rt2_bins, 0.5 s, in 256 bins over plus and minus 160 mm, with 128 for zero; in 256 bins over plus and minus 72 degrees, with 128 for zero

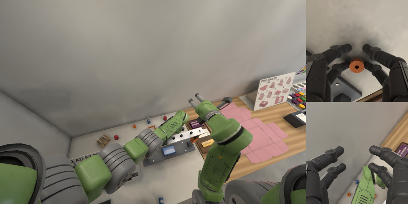R 458 -199 1254, 87 -1 -50, -33 -77 -55, 45, tips 19 -31 147, 18 30 146, -18 30 146, -18 -30 146. L 486 -152 816, 0 0 -100, 92 -38 0, 18, tips 19 17 146, 18 -17 146, -18 -21 147, -18 21 147. Base. Camera 109 3 1666, 63 4 -77, 7 -100 0

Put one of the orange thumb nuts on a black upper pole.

0 128 128 128 128 128 128 165 128 128 128 128 128 128 128 128 128 128 128 128 128 128 151 128 128 128 209 128 129 128 128 128 128 128 130 127 128 126 127 128 128 128
